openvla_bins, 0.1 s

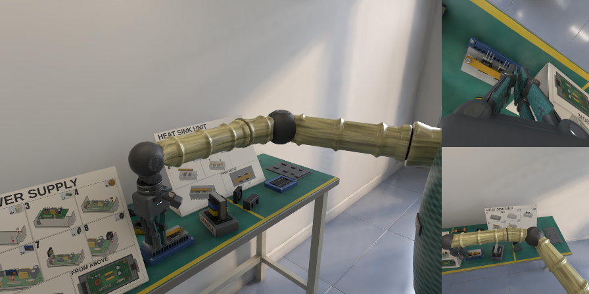R -175 246 811, 2 94 34, -56 30 -78, 8. Base. Camera 566, -2 -94 -33

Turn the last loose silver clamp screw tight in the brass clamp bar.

128 128 128 128 128 128 1 128 128 128
